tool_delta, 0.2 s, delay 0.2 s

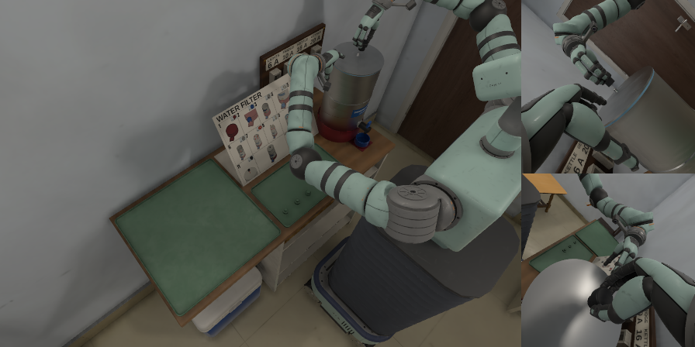R 347 658 966, 0 100 0, -80 0 -61, 25, tips 13 19 105, 18 56 105, 4 56 105. L 253 713 902, 36 85 39, -56 53 -63, 60, tips 12 11 103, 13 -88 104, 6 -36 62. Base. Camera 1870, 0 83 55, 100 0 0

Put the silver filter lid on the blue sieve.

R496506504500499500486t501512498i499493498m500496498 L498509498506503507501t500500500i500500500m500500500 B500500500
